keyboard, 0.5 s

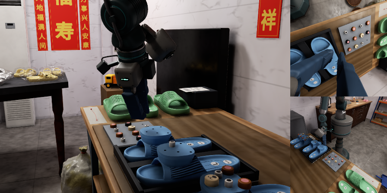R -9 189 697, 13 93 35, 30 -38 88, 17. Camera 322, 0 22 98, 100 0 0

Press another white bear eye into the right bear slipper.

> a40 f53 w67 k1 q8
